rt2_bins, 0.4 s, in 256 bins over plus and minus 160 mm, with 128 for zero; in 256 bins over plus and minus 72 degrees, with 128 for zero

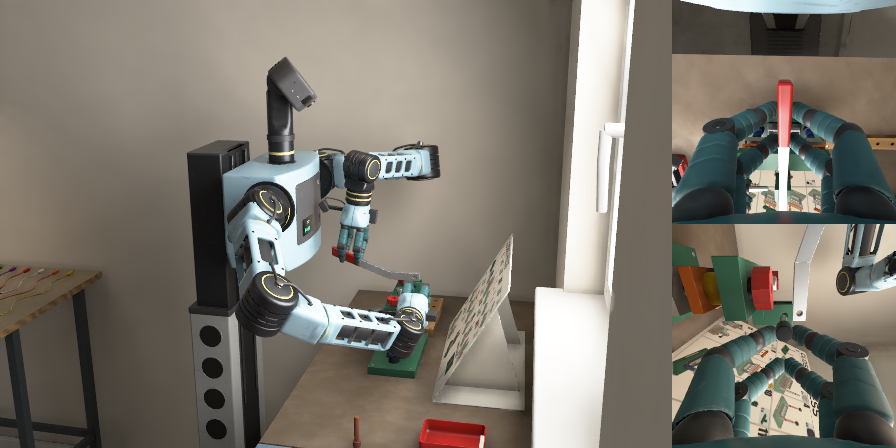R 391 -74 966, -1 100 0, 0 0 100, 10, tips 18 -13 130, 19 13 131, -19 6 130, -19 -5 130. L 218 -1 1027, -13 0 -99, -1 100 0, 6, tips 18 11 130, 19 -11 130, -19 -11 130, -19 11 131. Base. Camera 633 -1688 1581, -25 93 -26, 97 25 -2

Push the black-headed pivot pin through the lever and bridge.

0 128 128 128 128 128 128 255 128 128 128 128 128 128 128 128 128 128 128 128 128 128 120 128 128 128 255 128 128 128 128 128 128 128 128 128 128 128 128 128 128 128
